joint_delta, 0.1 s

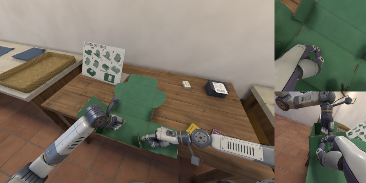R joints 7 70 -52 129 108 -15 -50, 307 -108 39, -2 54 -84, 51 73 45, 0, tips 33 77 94, 28 109 121, 6 40 64, -10 37 59, -22 38 55. L joints 26 28 -45 121 40 -90 99, 415 19 44, -27 -66 -70, -75 -32 58, 0, tips 32 -78 94, 28 -108 123, 6 -41 64, -10 -37 59, -22 -37 55. Torso joints 668. Base. Head -7 45. Camera 126 -11 603, 71 -9 -70, -12 -99 0

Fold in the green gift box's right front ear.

R604480416505330469740500t500500500i500503499m500500500r500500500l500500500 L499497503472522495496500t500500500i491479488m500500500r500500500l501501500 T499
